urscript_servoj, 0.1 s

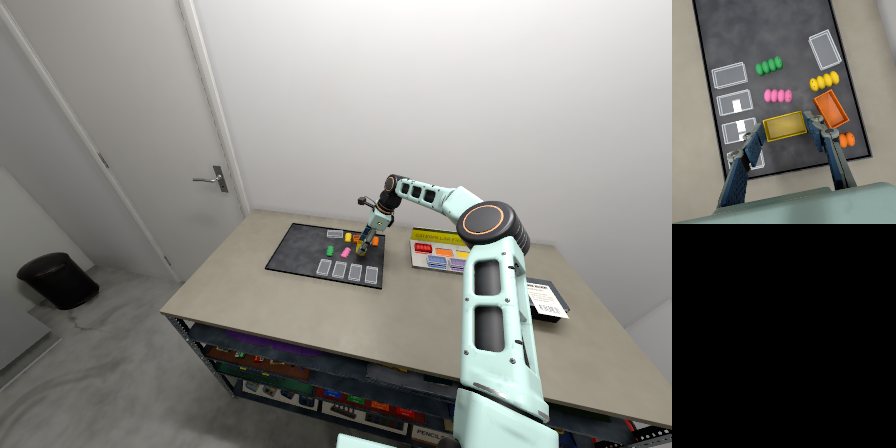R joints 16 67 52 59 -30 65 -69, 679 172 71, 1 34 -94, 100 0 1, 66. Torso joints 364. Base. Camera 6 152 665, 79 15 -60, 18 -98 0
servoj([0.2749, 1.1690, 0.9070, 1.0211, -0.5187, 1.1293, -1.1986])
rq_move(132)
set_torso([0.364])
set_base([0.000, 0.000, 0.0000])

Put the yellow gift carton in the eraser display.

servoj([0.3567, 1.1214, 0.9150, 1.0794, -0.5175, 1.0990, -1.0991])
rq_move(133)
set_torso([0.363])
